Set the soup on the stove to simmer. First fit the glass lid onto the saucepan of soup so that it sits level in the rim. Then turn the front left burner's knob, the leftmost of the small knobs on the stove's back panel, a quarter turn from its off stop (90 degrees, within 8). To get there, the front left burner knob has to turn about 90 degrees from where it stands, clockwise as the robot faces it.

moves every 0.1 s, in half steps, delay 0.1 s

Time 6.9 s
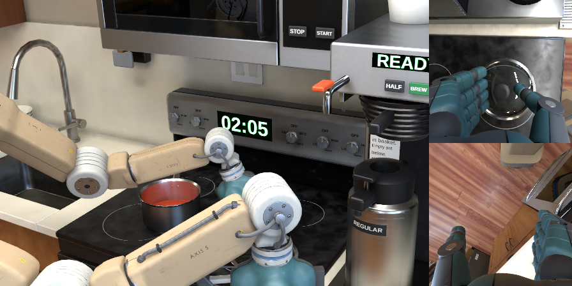C522 R515669436500600500497500600157t500404681i543593684m514593684r486593684l457593684e437629424 L523698578539592495455514412059t500544680i543460683m514460683r486460683l457460683e413649581

hold
Lt500497500i500502500m500502500r500502500l500502500
Lt500495500i500505500m500505500r500505500l500505500
hold
Lt500495500i500504500m500504500r500504500l500504500
Lt500495500i500505500m500505500r500505500l500505500
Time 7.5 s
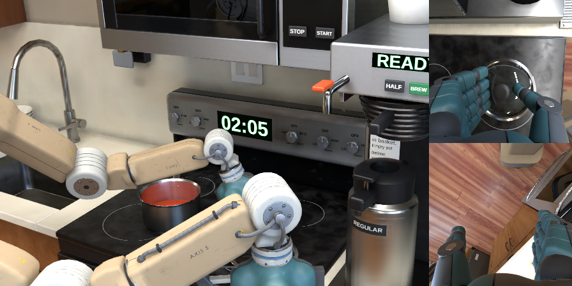C522 R515669436500600500497500600157t500404681i543593684m514593684r486593684l457593684e437629424 L522698578539592495456514412052t500541680i543464683m514464683r486464683l457464683e413650581

Lt500495500
Lt500495500i500504500m500504500r500504500l500504500
Lt500495500i500504500m500504500r500504500l500504500
Lt500495500i500504500m500504500r500504500l500504500
Lt500495500i500504500m500504500r500504500l500504500
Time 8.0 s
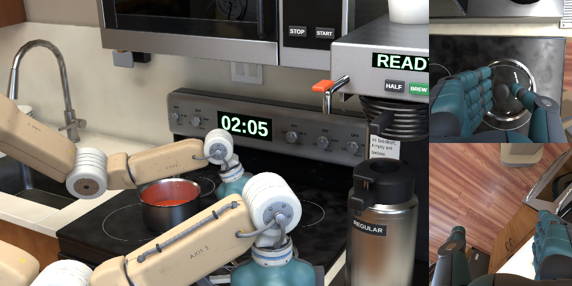C522 R515669436500600500497500600157t500404681i543593684m514593684r486593684l457593684e437629424 L522698578539592495455514412040t500535680i543470683m514470683r486470683l457470683e413650581

Lt500501500i500504500m500504500r500504500l500504500
Li500504500m500504500r500500501l500504500
Li500504500m500504500r500499500l500504500
Li500505500m500505500l500505500
hold
Li500505500m500505500l500505500
Li500505500m500505500l500505500
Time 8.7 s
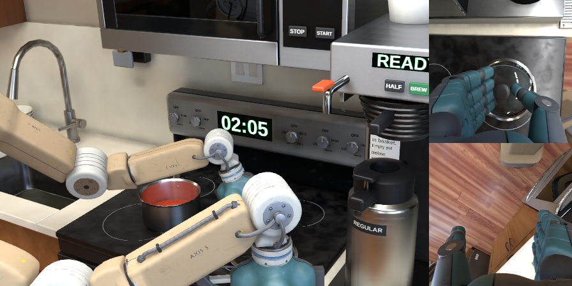C522 R515669436500600500497500600157t500404681i543593684m514593684r486593684l457593684e437629424 L522698578539592495455514412035t500536680i543475684m514475684r486475684l457475684e413650581

Li500505500m500505500l500505500
Li500505500m500505500l500505500
Li500505500m500505500l500505500
Li500506500m500506500l500506500
Lt500499500
Lt500499500i500506500m500506500l500506500
Lt500499500
Li500506500m500506500l500506500
Li500507499m500507499l500507499
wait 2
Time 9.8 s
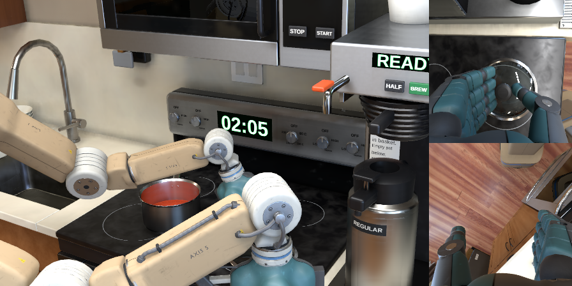C522 R515669436500600500497500600157t500404681i543593684m514593684r486593684l457593684e437629424 L522698578539592495455514412034t500538681i543479684m514479684r486479684l457479684e413650581

Lt500499499
Lt500498499i500502499m500502499r500502499l500502499
Lt500493498i500504499m500504499r500504499l500504499
Lt500487497i500506498m500506498r500505498l500505498
L496494498t500483496i500507498m500507498r500507498l500507498
L496478500498496500500r500506498
L492456505498492500500
L480432518500488498500
